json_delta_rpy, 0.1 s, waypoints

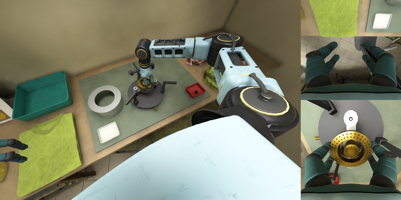R 490 -259 145, 0 0 -100, 99 -11 0, 85, tips 19 -50 132, 19 51 132, -19 51 132, -19 -51 132. L 347 294 313, 0 -3 -100, -11 -99 3, 62, tips 19 39 131, 19 -39 131, -19 -39 131, -19 39 131. Base. Head -34 59. Camera 110 -38 664, 43 -29 -86, -56 -83 0

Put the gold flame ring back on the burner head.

{"right": {"position": {"x": 0.0, "y": 0.0, "z": -10.0}, "rotation": {"roll": 0.0, "pitch": 0.0, "yaw": -0.1}, "grip": 0.63, "thumb": {"thumb_x": -0.4, "thumb_y": 33.7, "thumb_z": -3.1}, "index": {"index_x": 0.0, "index_y": -53.0, "index_z": -11.0}, "middle": {"middle_x": 1.0, "middle_y": -52.0, "middle_z": -10.0}, "ring": {"ring_x": 1.0, "ring_y": 51.0, "ring_z": -10.0}}, "left": {"position": {"x": 0.0, "y": 0.1, "z": 0.0}, "grip": 0.56, "thumb": {"thumb_x": 0.0, "thumb_y": 0.2, "thumb_z": 0.0}, "index": {"index_x": 0.0, "index_y": 0.5, "index_z": 0.0}, "middle": {"middle_x": 0.0, "middle_y": 0.2, "middle_z": 0.0}, "ring": {"ring_x": 0.0, "ring_y": 0.3, "ring_z": 0.0}}, "base": {"forward": 0.0, "left": -0.1, "turn_left": 0.0}, "head": {"pan": 0.3, "tilt": -0.6}}
